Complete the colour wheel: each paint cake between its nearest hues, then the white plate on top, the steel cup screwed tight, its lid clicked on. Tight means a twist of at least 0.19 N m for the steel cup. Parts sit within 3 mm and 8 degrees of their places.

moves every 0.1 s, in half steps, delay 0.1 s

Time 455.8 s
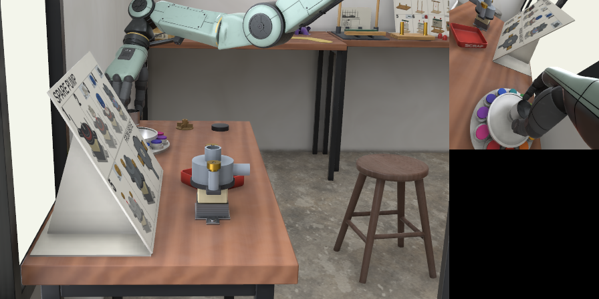C516 R448597647500600500463500407028t520523649i520589650m508552590r487548580e530542636

R500500500500504500500t499509500i500491500
R500500500500506500500t499500500i500499500
R500500500500510500500t500503499i500498499m500500499r500500499
R499500498500518500500t501508498i501494498m500500496r500500496
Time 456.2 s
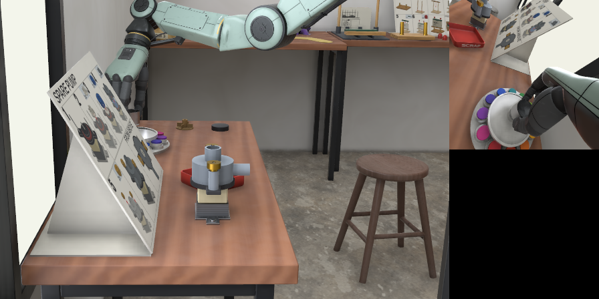C516 R448597648500600500457500410023t519526649i520584650m508552589r487548579e531543636

R500500500500538500500t501513497i501489497
R500500500500558500500m500500496r500500496
R500500500501572502500t501514498i501489498m500500496r500500497
R499500498501578502500m500500496r500500497
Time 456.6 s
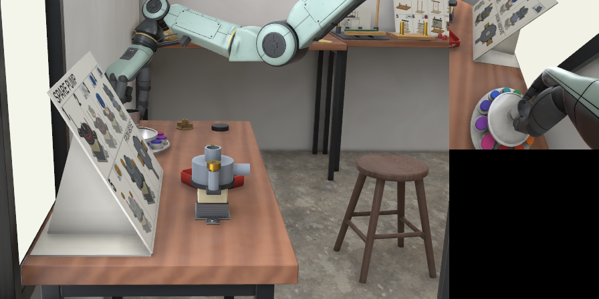C516 R448597648500600500422500438021t519528648i520583649m508552583r487548574e541555631

R499500498500578500500m500500496r500500497
R500500500500576500500m500500496r500501497
R500502500501574502500
R500502500503572501500m500500497r500501497
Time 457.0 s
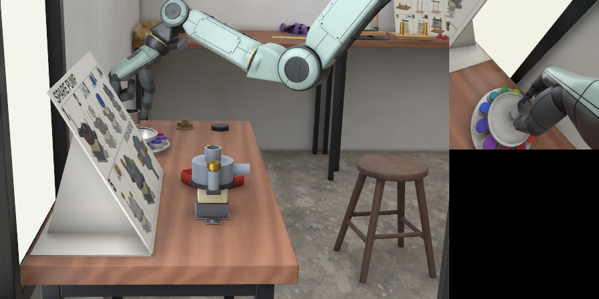C516 R448597648500600499401500484021t519528649i520583649m508552579r487549571e551565621

R500500500502570499500
R500502500502570499500i502488497m500501498r500501498
R500502500502568499500
R502500499502568499500t502512497m500501498r500502499
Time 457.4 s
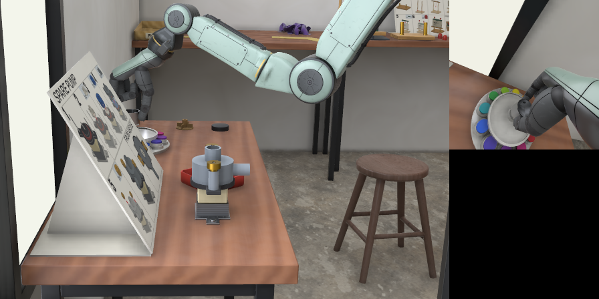C516 R448597648500600499407500536021t519528649i520584649m508553577r487550568e555568614

R502502499502570499500
R502502499501570497500
R502500499501572497500
R502500499501574497500
